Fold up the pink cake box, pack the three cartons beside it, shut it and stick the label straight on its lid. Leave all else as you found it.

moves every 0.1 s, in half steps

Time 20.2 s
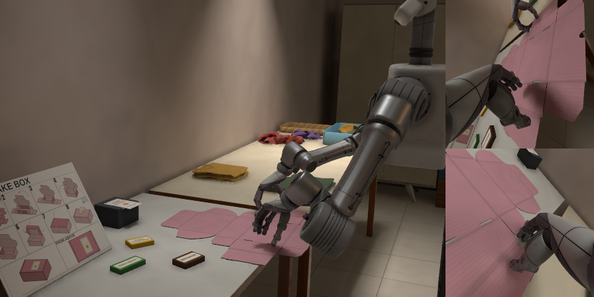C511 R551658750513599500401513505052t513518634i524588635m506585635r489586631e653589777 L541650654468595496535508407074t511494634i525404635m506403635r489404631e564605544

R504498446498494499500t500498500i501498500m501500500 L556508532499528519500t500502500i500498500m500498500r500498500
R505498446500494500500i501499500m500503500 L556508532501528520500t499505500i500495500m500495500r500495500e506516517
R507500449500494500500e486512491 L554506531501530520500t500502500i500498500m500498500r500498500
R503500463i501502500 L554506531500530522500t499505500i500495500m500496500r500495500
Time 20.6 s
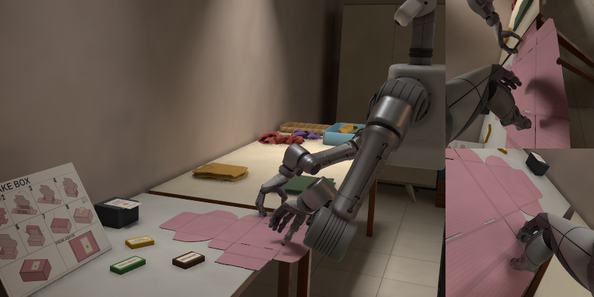C511 R552658739513599500401513501051t513518634i525584635m506585635r489586631e651592774 L553651661453588505512512401083t511498634i525400635m506399635r489399631e566609548

R502494479 L554506531500530522500t500502500i500497500m500498500r500497500
R495458496500498500500t500499500 L554508531501528520500t499505500i500495500m500495500r500495500
R488426508498500499500 L555506530501528520500t500502500i500498500m500497500r500498500
R485436511487508495500i499500500 L555506530500530522500t499505499i500495500m500495500r500495500
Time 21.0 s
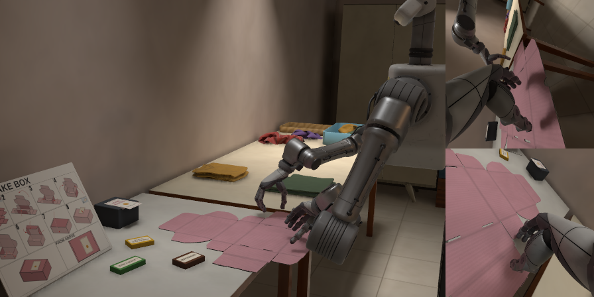C511 R551650738513599500401513500053t513516634i526586635m506585635r489586631e649589776 L564653669442580516489512401092t510503634i525395636m506395635r489395631e568613552

R484466509478516491500 L551506528499528519500t499506499i499495500m500493500r500493500
R480480507472520489500 L532504518500516511500t499506499i499495500m500493500r500493500
R478482507472520489500 Li500497499
R481482506472520489500 L501500498500502500500
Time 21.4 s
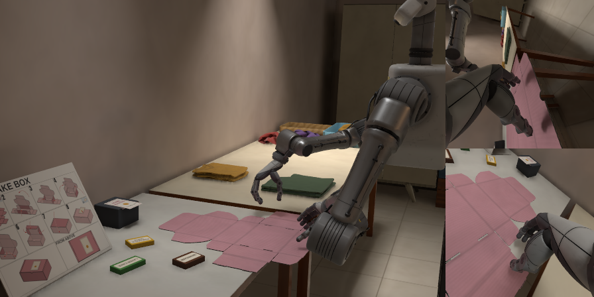C511 R547644739519596479403521510053t513516634i525586635m506585635r489586631e646586778 L571653673437574524475510404104t509510633i525389635m507388635r489387632e569614555

R483484504472520489500
R483484504471520491500
R483484504471520491500
R483484506472520489500
